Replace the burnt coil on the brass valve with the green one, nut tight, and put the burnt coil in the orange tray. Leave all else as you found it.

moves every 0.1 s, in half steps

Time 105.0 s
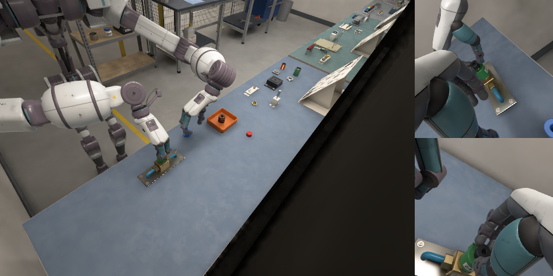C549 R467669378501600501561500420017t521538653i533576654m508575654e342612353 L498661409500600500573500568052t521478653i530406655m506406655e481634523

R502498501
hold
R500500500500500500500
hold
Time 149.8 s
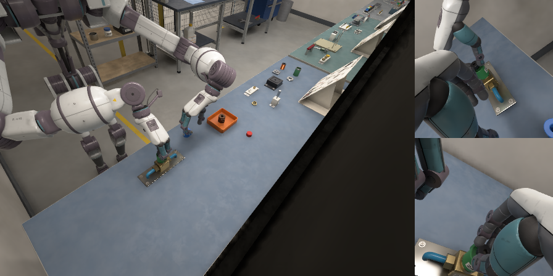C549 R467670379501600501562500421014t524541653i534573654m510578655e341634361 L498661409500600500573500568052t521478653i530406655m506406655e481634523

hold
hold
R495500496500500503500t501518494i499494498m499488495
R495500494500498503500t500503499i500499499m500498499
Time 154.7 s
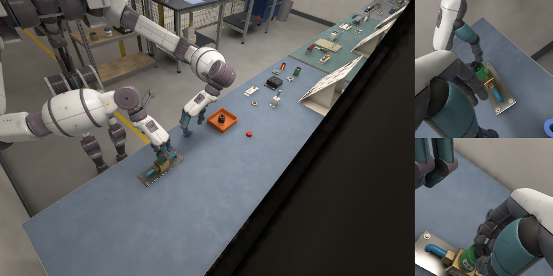C549 R466670378500600500576500435015t517540652i535575654m510576654e337633358 L498661409500600500573500568052t521478653i530406655m506406655e481634523

hold
hold
R500500497500508500500t512532488m498483492
R500498497500516500500
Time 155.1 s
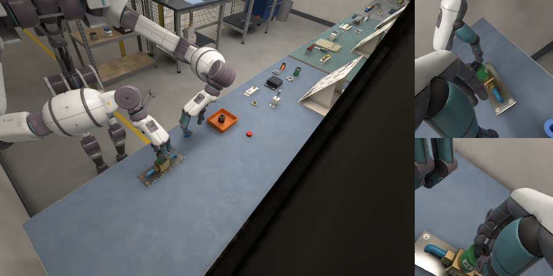C549 R466670378500600500574500433015t518540653i535575654m510576654e337633359 L498661409500600500573500568052t521478653i530406655m506406655e481634523

R498500499500520500500
R500500497499518502500
R500498497499512502500
Rt513532487
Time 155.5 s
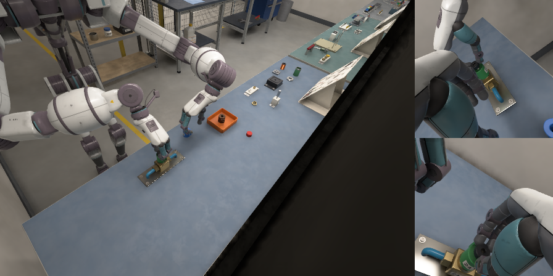C549 R466670378500600500567500426015t518540653i535575654m510576654e340634360 L498661409500600500573500568052t521478653i530406655m506406655e481634523

hold
hold
R500500500500500500500
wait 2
Rt514532487
R500500500500500500500
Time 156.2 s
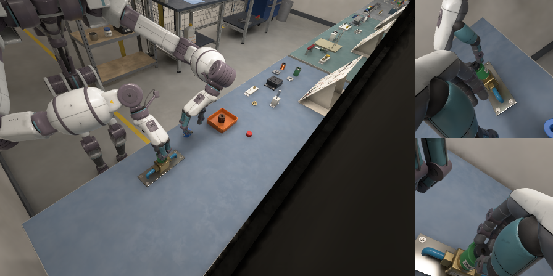C549 R466670378500600500568500427015t519540653i535575654m510576654e339634360 L498661409500600500573500568052t521478653i530406655m506406655e481634523

hold
hold
hold
R501500498500494500500t510523492i497490497m498487495
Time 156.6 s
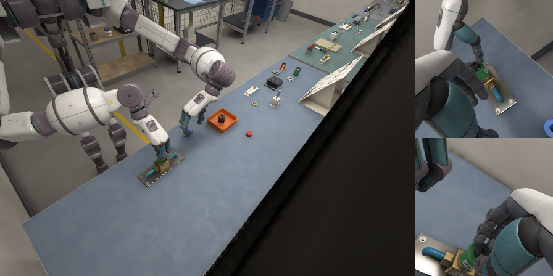C549 R466670378500600500569500428015t520540653i535576654m510576654e339634360 L498661409500600500573500568052t521478653i530406655m506406655e481634523

R501498498500484500500t503507498i499497499m499496498
R501498498500486500500t499500500i500501500m501500500
Rt499500500m501501500
R500498500t499500500i500501500m501501500
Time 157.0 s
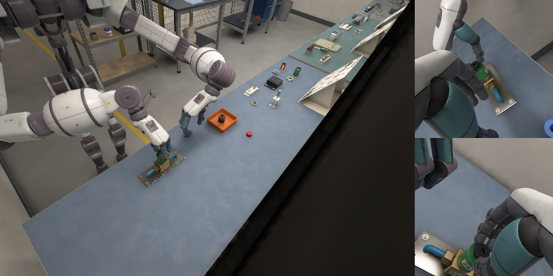C549 R466670378500600500575500433019t520537653i535577654m510577655e338633359 L498661409500600500573500568052t521478653i530406655m506406655e481634523

R500494500i500501500m500501500
R500482500t500498500i500503500m500504500
R500464500500502500500t501493499i500508500m499508499
R494442505500504500500t502489499i499511500m499510499
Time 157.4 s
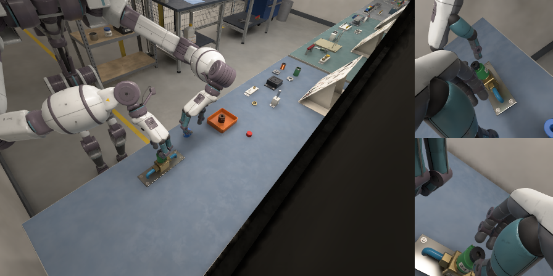C549 R466665378500600500574500433029t520533653i535583654m510583654e338632359 L498661409500600500573500568052t521478653i530406655m506406655e481634523

R482426514502506501500t502489500i499512500m499511500e504466488
R458416531502508501500t501490501i499511501m500510501e495466484
R438416545500508500500i500506501e488472483
R430430552499508502500i500502500m500503500e487482487
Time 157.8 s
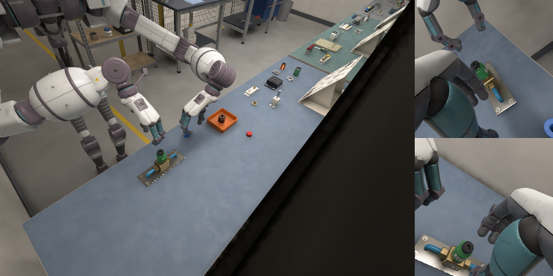C549 R457648385501600500570499429052t521522653i534595655m509594655e337626356 L498661409500600500573500568052t521478653i530406655m506406655e481634523

R439440544499508502500t500499500i500499500e493482490
R454456533500506503500
R470474522
R486486512
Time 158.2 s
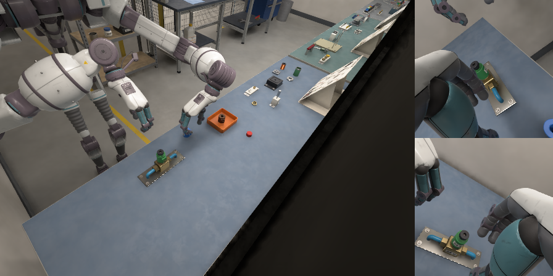C549 R448640391501600500568499426052t521522653i534594655m509594654e335624354 L498661409500600500573500568052t521478653i530406655m506406655e481634523

R495494504
hold
hold
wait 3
R498500499
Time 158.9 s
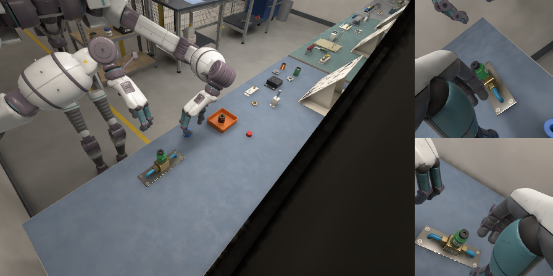C549 R448640391500600500568500426052t521522653i534594655m509594654e336623354 L498661409500600500573500568052t521478653i530406655m506406655e481634523

hold
hold
hold
hold
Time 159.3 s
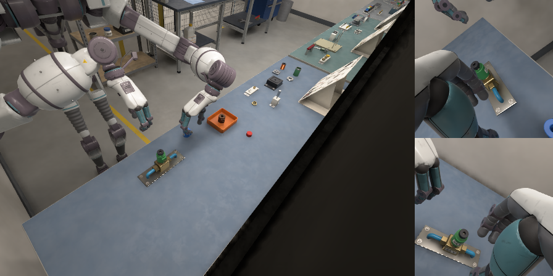C549 R447640391500600500568500426052t521522653i534594655m509594654e336623354 L498661409500600500573500568052t521478653i530406655m506406655e481634523

hold
hold
hold
hold
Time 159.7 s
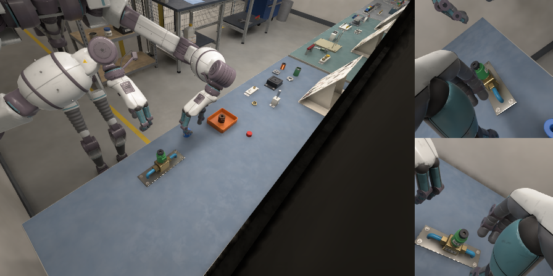C549 R447640391500600500568500426052t521522653i534594655m509594654e336623354 L498661409500600500573500568052t521478653i530406655m506406655e481634523

done
